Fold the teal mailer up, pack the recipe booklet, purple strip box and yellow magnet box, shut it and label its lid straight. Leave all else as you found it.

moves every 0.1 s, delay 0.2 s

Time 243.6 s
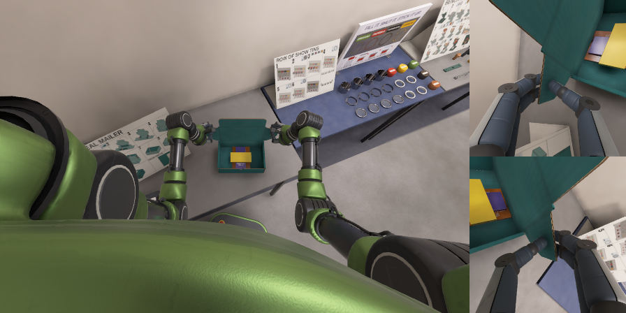C567 R548703368466573560525446580000t500491644i512507646m488507646e562648263 L472703368532573560527554420000t500509644i512493646m488492646e451653262

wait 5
R500499497499504500500 L501498497499496500500
R499498494496512501500 L502498494496488499500
R497498491493520501500 L503498490493481498500
R496498489492524502500 L504498488492477498500
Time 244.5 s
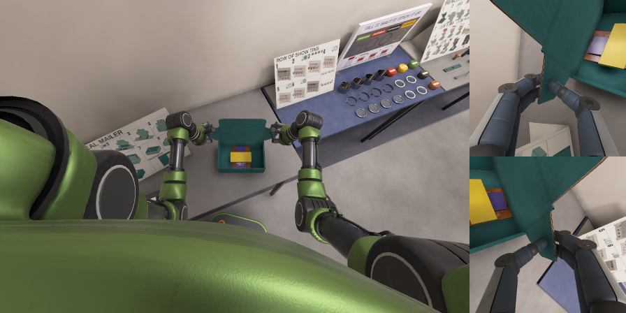C567 R548703368467573559526447580000t500491644i512507646m488506646e562648263 L472703368532574560528553420000t500509644i512493646m488492646e451653262

R495498488492525503500 L505499488492475498500
R494499488492525504500i500486494m500483492 L506498489492475497500
R493499489492525505500 L507499490492475495500t500483491i500513494m500517492
R492499491492524505500 L508499490492475494500
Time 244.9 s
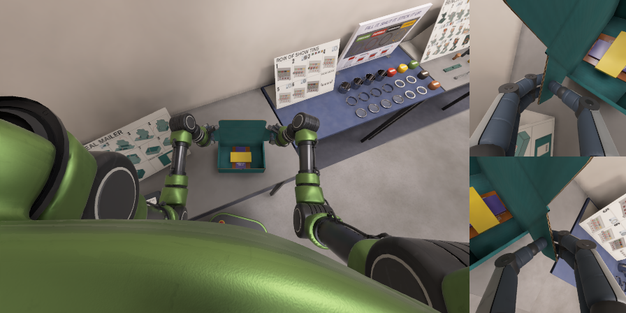C567 R548703365481578559548454575000t500491644i512505645m488507647e560649259 L473703365518579559549546425000t500508644i512494646m488492646e451653258

R491499491492524506500 L509499491493475493500
R491499492493525507500 L510499491494475493500
R490499492494525508500 L510498492494475492500
R490499492495525509500 L510499492495475491500
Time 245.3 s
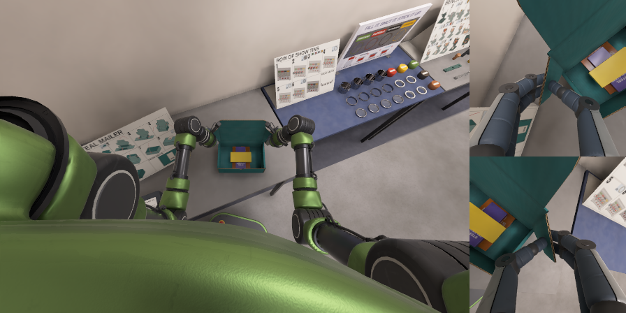C567 R546703362495584555571465561000t500491644i512506646m488507647e559650256 L475703362505584555572535440000t500508644i512494645m488492646e451653256

R490499492496524509500 L510499493496476490500
R490499493497524510500 L510499494497476490500
R489499495498524510500 L510499495497476490500
R489499495498525511500 L511499495498475490500
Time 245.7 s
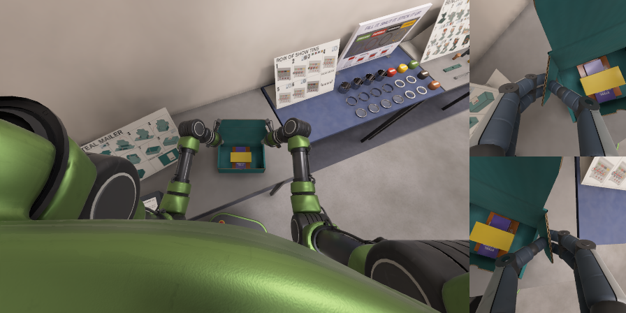C567 R543703360502587549589476538000t500491644i512506646m488506646e558651252 L477703359497587549590524463000t500508644i512494645m488493646e450653253

R489499496499525511500 L511499496499475489500
R489500497500524511500 L511499497501476489500
R490501495504522512500 L510501495504478488500m500514493
R492503490508519512500 L509503490508481488500
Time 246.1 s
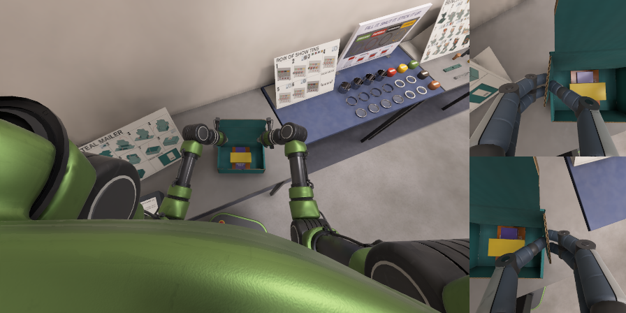C567 R540703358506589545599488510000t500491644i512505646m488505646e558652248 L481703358493589545599512492000t500508644i512494645m488494645e449652250

R494506484514513512500 L507506484514487489500
R496508479519505510500 L504508479519495490500t500482491m500512495
R498511477522500509500 L502510476522501491500
R500513477523496508500 L500512477523504492500
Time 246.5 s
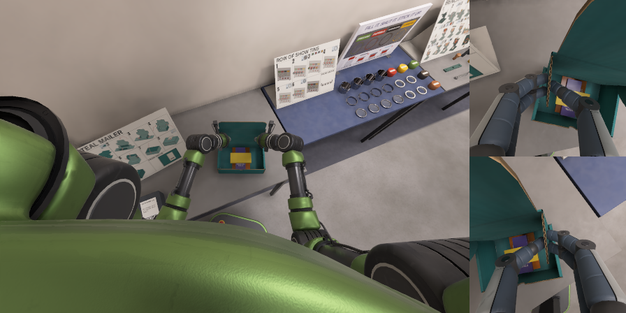C568 R537704356505586550599503486000t500491644i512505646m488505646e558653239 L484704356494586550599497516000t500509644i512494645m488494645e446651242

R501515479522495507500i500487494m500487494 L499514479523505493500
R502516481522495506500 L498516481522505495500
R501517482522495504500 L498517482522504496500
R501519483522496503500 L499519483522504497500
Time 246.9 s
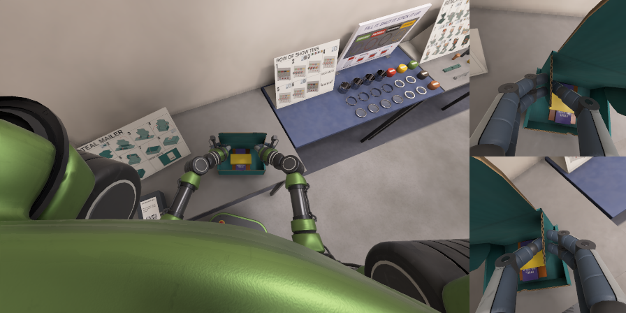C567 R537708350495571570598516491000t500490645i512505646m488504645e559652225 L485708350504571571598484511000t500509645i512493646m488495645e442647229

R500520484523497502500 L499520484522503498500
R500522485523498501500 L500521485523502499500
R500520488521499500500 L499520488521500500500
R501513492514500500500 L498513493514500501500
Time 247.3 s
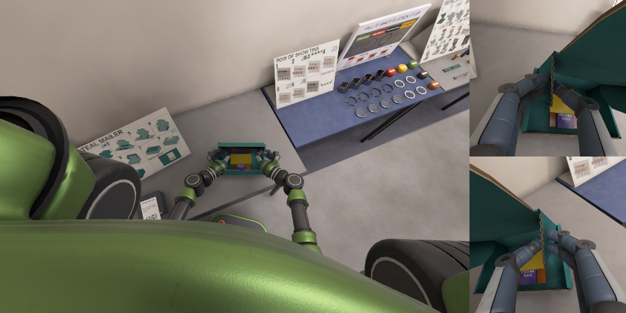C567 R537713344488550586598522501000t500490645i512505645m488504645e558652219 L485713344511550586597478501000t500509645i512493645m488495645e441645225

R501506497 L498506497507500501500
hold
hold
hold
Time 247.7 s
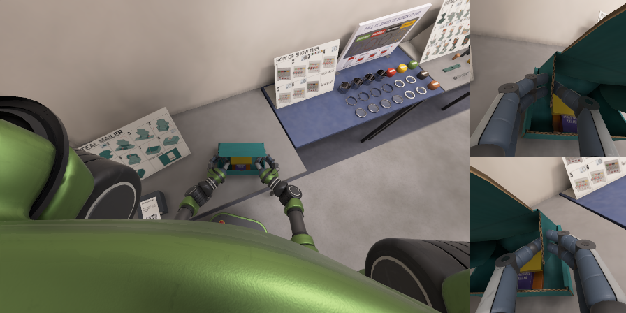C567 R537718341488533594597522505000t500490645i512505645m488504645e558652220 L484718340511534594598478497000t500509645i512494645m488495645e440646228

Rt500520489i500488494m500488494 Lt500487493i500508496m500507497
Lt500497498i500502499m500502499
Lt500501500i500499500m500499500
Lt500502500i500498500m500498500
Lt500503500i500497500m500496500
Lt500505499i500494500m500494500
Lt500511500i500485501m500485501
